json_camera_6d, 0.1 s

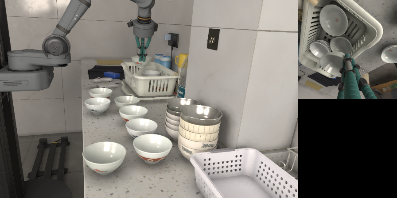R -35 -211 1223, -7 77 64, 4 64 -77, 6. Camera 394, 5 -95 -31
{"arm": {"position": [-0.035, -0.211, 1.223], "rotation": [0.997, 0.027, 0.070, 0.036, 0.639, -0.768], "gripper": 0.006}}

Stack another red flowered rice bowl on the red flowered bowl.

{"arm": {"position": [-0.031, -0.212, 1.238], "rotation": [0.998, 0.019, 0.065, 0.038, 0.646, -0.763], "gripper": 0.000}}
